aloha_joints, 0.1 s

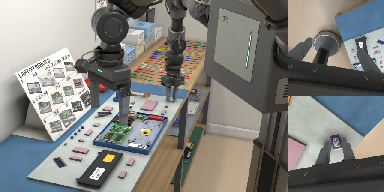R joints 36 96 -134 86 8 9 -17, 5 -719 24, 0 0 -100, -97 -23 0, 28. L joints 132 6 -137 100 -43 35 -160, 531 123 371, 0 0 -100, 34 -94 0, 110. Torso joints 842. Base. Camera 742 982 766, -31 -88 -37, -95 31 4
[2.308, 0.112, -2.397, 1.747, -0.750, 0.610, -2.785, 1.00, 0.623, 1.680, -2.333, 1.493, 0.135, 0.163, -0.289, 0.25, 0.842, 0.000, 0.000, 0.000]

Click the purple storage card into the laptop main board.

[2.308, 0.111, -2.397, 1.747, -0.750, 0.609, -2.785, 1.00, 0.622, 1.674, -2.338, 1.489, 0.142, 0.161, -0.284, 0.25, 0.842, 0.000, 0.000, 0.000]
